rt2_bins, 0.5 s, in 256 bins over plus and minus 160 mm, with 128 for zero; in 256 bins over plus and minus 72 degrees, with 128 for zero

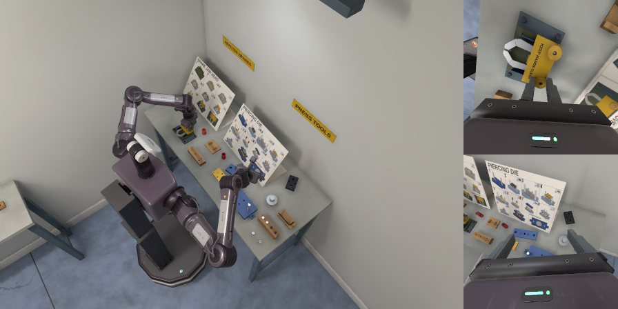R 438 -311 1208, 65 20 -73, 29 -96 0, 110. L 527 276 914, 1 1 -100, 99 14 1, 22. Base. Camera -188 -745 2591, 38 35 -85, 69 -72 1

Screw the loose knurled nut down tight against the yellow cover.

0 128 128 128 128 128 128 0 128 128 128 128 129 21 255 128 128 128
